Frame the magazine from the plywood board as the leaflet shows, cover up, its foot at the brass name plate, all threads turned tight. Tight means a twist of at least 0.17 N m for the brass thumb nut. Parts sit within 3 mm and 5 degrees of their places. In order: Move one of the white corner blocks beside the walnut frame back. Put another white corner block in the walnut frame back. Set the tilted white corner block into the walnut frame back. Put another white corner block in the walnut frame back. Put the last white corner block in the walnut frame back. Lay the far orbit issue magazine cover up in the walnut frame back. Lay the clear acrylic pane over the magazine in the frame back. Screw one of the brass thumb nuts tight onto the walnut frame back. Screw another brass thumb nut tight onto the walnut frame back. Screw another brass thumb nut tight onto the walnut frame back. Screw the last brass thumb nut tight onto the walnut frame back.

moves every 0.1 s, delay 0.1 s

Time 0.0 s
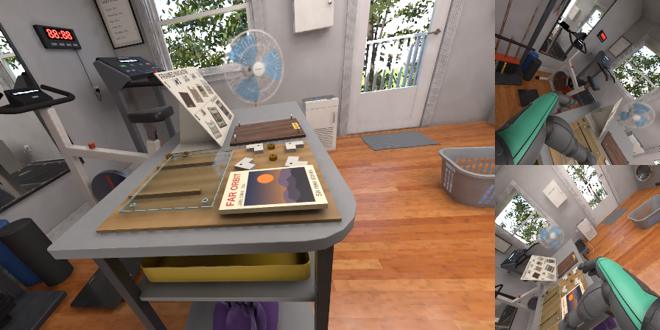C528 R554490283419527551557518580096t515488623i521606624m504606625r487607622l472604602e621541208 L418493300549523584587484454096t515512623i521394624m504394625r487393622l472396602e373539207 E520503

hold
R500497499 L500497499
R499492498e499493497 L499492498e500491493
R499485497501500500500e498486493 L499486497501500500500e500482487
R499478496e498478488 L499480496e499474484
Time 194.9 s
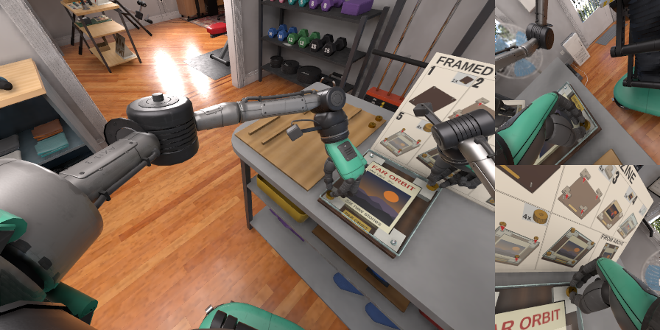C549 R619612328500600500598500522010t515536624i524558625m506563629r490540566l479539560e600582240 L552612324499600501439499580007t515463625i523444626m506440627r490460566l478461560e466553315 E519542

R500499498500449500500m500496498 L498500498499449500500e455489506
R501499498501454501500 L499500499499453499500
R501500499501457501500 L500499498500458499500
R501500499501459501500 L499500498500460500500e485487502
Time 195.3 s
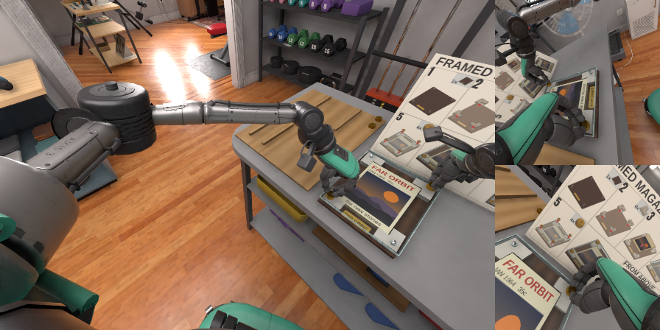C549 R619612327500600500561500579007t515536624i524558625m506557626r490540566l479539560e610579225 L551613324499600500403499522006t515463625i524443625m506443625r490460566l478461560e448549318 E519542

R501500500501460500500 L499500498500460500500
R502499500501460501500 L499501498499459500500
R502499500500456501500 L500501499500456500500
R502499500500453501500 L501500500500452501500
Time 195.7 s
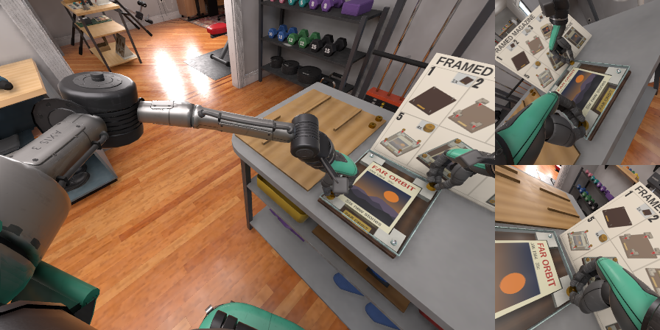C549 R619612327500600499508501600007t515536624i524558625m506557626r490540566l479539560e615573219 L551612323500600499406499466006t515463625i524443625m506443625r490460566l478461560e444546319 E519542

R501500500501450501500 L501500500500449501500
R501500500501448501500 L501500500501448501500e534513496
R501500501500447500500 L501501501501447501500
R500499501500448500500 L501501501501448501500e545512491
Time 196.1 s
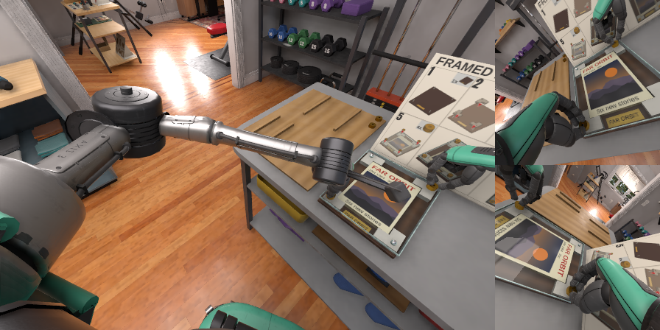C549 R619612327500600500441500581007t515536624i524558625m506557626r490540566l479539560e614571227 L551612323500600500451500413006t515463625i524443625m506443625r490460566l478461560e452551318 E519542

R500499501500456500500 L500501500500455501500
R500499500500466500500 L500500499500465502500
R500499500500480500500 L499500499500480502500
L499500499500492502500
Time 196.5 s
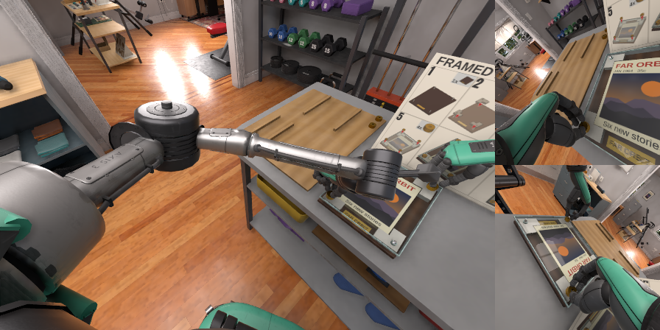C549 R619612327500600501407500536007t515536624i524558625m506557626r490540566l479539560e609564246 L551612323501600500506500400006t515463625i524443625m506443625r490460566l478461560e467556314 E519542

R500500499
hold
L500500500500500500500
hold
L500501499
R501501500
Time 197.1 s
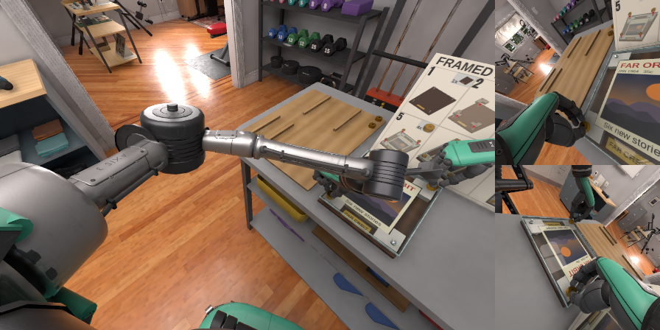C549 R619612327500600501406500533007t515536624i524558625m506557626r490540566l479539560e608563248 L551612323500600500510500400006t515463625i524443625m506443625r490460566l478461560e469556313 E519542

R501503499 L500503499
R500506500 L500506499
R500508500 L500508499
R500509500 L500510499
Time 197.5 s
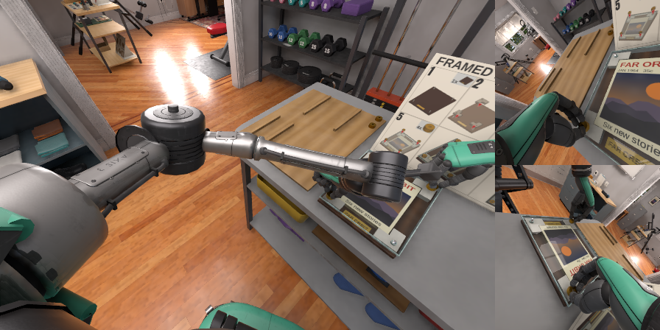C549 R620613327500600501406500533006t515536624i524558625m506557625r490540566l479539560e608563249 L551613323500600500510500400006t515463625i524443625m506443625r490460566l478461560e470557313 E519542

R501511500 L500512499
R502511500499501500500m501503502 L500513499499501501500t500501500m500499502
R503511500498508500500m501504503 L500513499498509501500e493500503
R503511499498519500500m501505503 L500513499498519501500e484497506
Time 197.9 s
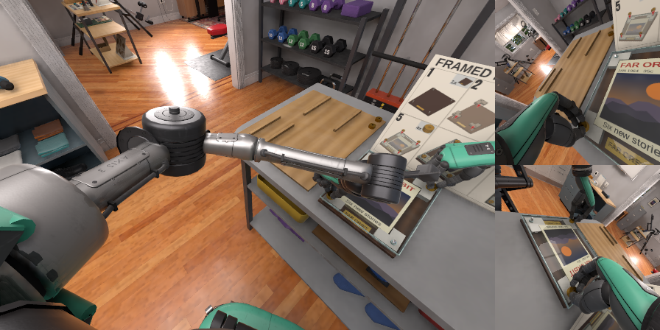C549 R620614328500600502406499534006t515536624i524558625m506555623r490540566l479539560e609564249 L552613324500600502508501400005t515463624i524443625m506443624r490460566l478461560e470557314 E519542

R502511499498533500500t501501501m500505504 L499513499499532501500m501498503e472494509
R503512499499545500500m500505504 L499513499499544501500i499500500e462492510
R503512499499551501500m500505504 L499513499498551501500m501495504e458490509
R503512499499553501500t502501500m500505504 L499513499498553500500t496503500i499501500e460489506
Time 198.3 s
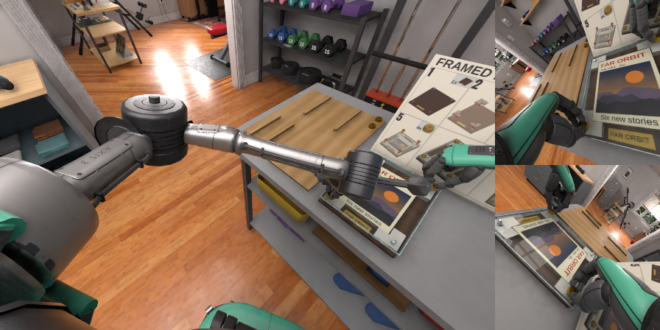C549 R620614328501600501427499568006t514536625i524558625m506556624r490540566l479539560e613570236 L552613324500600501469501405003t518462624i524442625m506447623r490460566l478461560e461553317 E519542

R502512499498553501500m500505504 L498513500499553500500t495504501i500502500m501492505e466488504
R502512499498552501500t503500500 L498512501499552501500t494505501i500503500m501490505
R502513499499547501500m500504504 L498512502499547501500t494506502m501487506e487485502
R502513499499541501500 L499512503499541500500t494508502i500504499m501485507e495486502
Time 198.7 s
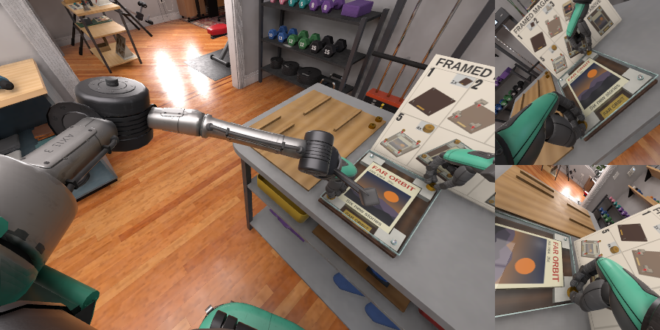C549 R619613328500600501492499600006t515537624i524558625m507559625r490540566l479539560e616572221 L552614324500600501413500451000t518460623i524440626m506450622r490460566l478461560e448547320 E519542

R503513499498538501500m499503504 L499511505499537500500t493509502i500504499m501483507
R503514499497537501500t499500500m499502503 L500511506499536500500t493510503i499504499m501482508
R503514499497537501500m499501503 L501510506500536500500t494508502m501480508
R503515498497539501500m499500502 L502509506500538500500t500501500m501478509e511534494
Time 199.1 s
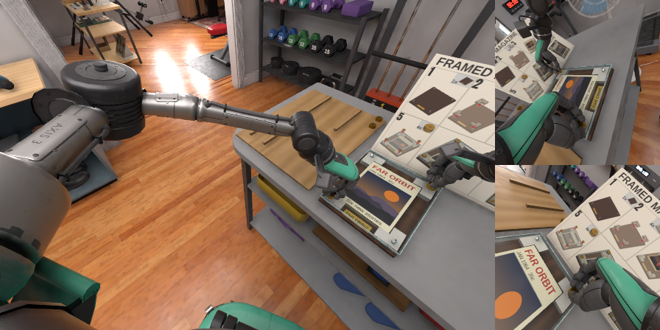C549 R619613329500600503545497589007t516537625i524558625m507560626r490540566l479539560e614575221 L552614323500600500400500504006t512467625i524443626m506450621r490460566l478461560e448543320 E519542

R504515498497544501500 L502509505500543500500t504496499m502476510e522536492
R503515498497550502500m499498501 L501510505499549500500t504495499m502476509e536526491
R501511500498553502500t499499500m500496500 L502510504499552501500t503496499i499506498m502475509e550513491
R500511501498551501500m500494498 L503511503499551501500m502475509e557505488
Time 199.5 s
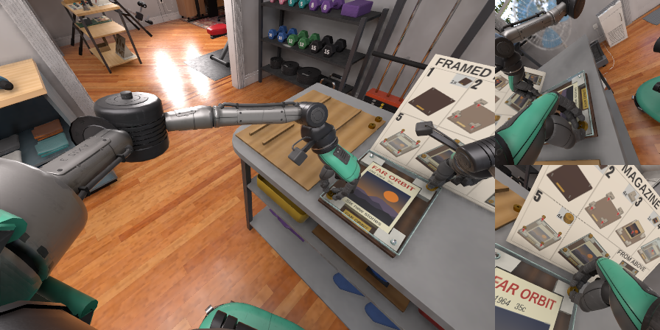C549 R619614329500600502587499549008t515537624i524558625m506563629r490540566l479539560e607581232 L552614325500600501419500559008t514467625i524440627m506448622r490460566l478461560e456554318 E519542

R500510501497541500500i499500501m500493497 L503511501499542501500t501497499i499508497m502474509e550501486
R500510500497523500500m500491496 L502510501500523501500m502473510
Rt505499501m500490495 L501510500500508501500t500497500i498510497m501472510
Rt506499501i500503501m500489495 Lt499497500i498510497m501472510
